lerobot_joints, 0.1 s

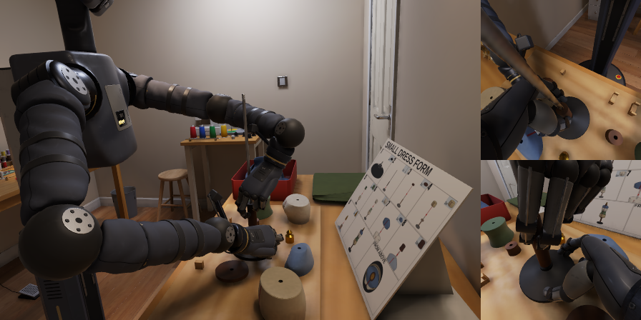R joints 27 55 -69 106 -145 12 -114, 444 -107 834, -5 67 -74, 98 18 9, 71, tips 20 3 124, 24 88 125, 8 89 125, -10 40 65, -21 39 58. L joints 74 -8 -91 53 106 -94 -71, 439 -79 932, -9 39 -92, 75 63 20, 27, tips 15 -25 124, 23 -67 125, 6 -68 125, -10 -42 57, -22 -41 52. Torso joints 760. Base. Camera 394 -878 1270, 3 97 -25, 100 -5 -8
{"right_j1.pos": 27.5, "right_j2.pos": 54.8, "right_j3.pos": -69.4, "right_j4.pos": 105.9, "right_j5.pos": -145.5, "right_j6.pos": 11.8, "right_j7.pos": -113.6, "right_grip.pos": 74, "right_thumb_x.pos": 19.7, "right_thumb_y.pos": 3.0, "right_thumb_z.pos": 123.8, "right_index_x.pos": 23.9, "right_index_y.pos": 88.3, "right_index_z.pos": 125.4, "right_middle_x.pos": 8.1, "right_middle_y.pos": 89.2, "right_middle_z.pos": 124.8, "right_ring_x.pos": -9.9, "right_ring_y.pos": 40.4, "right_ring_z.pos": 64.5, "right_little_x.pos": -21.4, "right_little_y.pos": 38.9, "right_little_z.pos": 58.3, "left_j1.pos": 74.4, "left_j2.pos": -7.7, "left_j3.pos": -90.5, "left_j4.pos": 52.7, "left_j5.pos": 106.2, "left_j6.pos": -94.0, "left_j7.pos": -70.9, "left_grip.pos": 29, "left_thumb_x.pos": 15.4, "left_thumb_y.pos": -25.1, "left_thumb_z.pos": 124.2, "left_index_x.pos": 23.5, "left_index_y.pos": -67.0, "left_index_z.pos": 124.8, "left_middle_x.pos": 6.3, "left_middle_y.pos": -68.1, "left_middle_z.pos": 124.7, "left_ring_x.pos": -9.9, "left_ring_y.pos": -42.2, "left_ring_z.pos": 57.4, "left_little_x.pos": -21.9, "left_little_y.pos": -41.2, "left_little_z.pos": 52.2, "t1.pos": 760.4, "forward.pos": 0.0, "left.pos": 0.0, "turn_left.pos": 0.0}

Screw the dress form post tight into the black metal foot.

{"right_j1.pos": 26.4, "right_j2.pos": 53.8, "right_j3.pos": -68.9, "right_j4.pos": 104.8, "right_j5.pos": -146.4, "right_j6.pos": 12.1, "right_j7.pos": -113.6, "right_grip.pos": 71, "right_thumb_x.pos": 15.4, "right_thumb_y.pos": 5.8, "right_thumb_z.pos": 124.3, "right_index_x.pos": 23.8, "right_index_y.pos": 87.9, "right_index_z.pos": 125.4, "right_middle_x.pos": 6.3, "right_middle_y.pos": 88.0, "right_middle_z.pos": 125.1, "right_ring_x.pos": -9.9, "right_ring_y.pos": 40.5, "right_ring_z.pos": 64.6, "right_little_x.pos": -21.1, "right_little_y.pos": 38.8, "right_little_z.pos": 58.3, "left_j1.pos": 73.1, "left_j2.pos": 0.0, "left_j3.pos": -88.4, "left_j4.pos": 61.2, "left_j5.pos": 106.4, "left_j6.pos": -83.6, "left_j7.pos": -51.0, "left_grip.pos": 30, "left_thumb_x.pos": 15.6, "left_thumb_y.pos": -25.6, "left_thumb_z.pos": 124.2, "left_index_x.pos": 23.5, "left_index_y.pos": -68.2, "left_index_z.pos": 124.8, "left_middle_x.pos": 6.3, "left_middle_y.pos": -68.9, "left_middle_z.pos": 124.7, "left_ring_x.pos": -9.9, "left_ring_y.pos": -40.2, "left_ring_z.pos": 64.4, "left_little_x.pos": -20.9, "left_little_y.pos": -39.2, "left_little_z.pos": 57.2, "t1.pos": 760.4, "forward.pos": -0.1, "left.pos": 0.0, "turn_left.pos": 0.0}
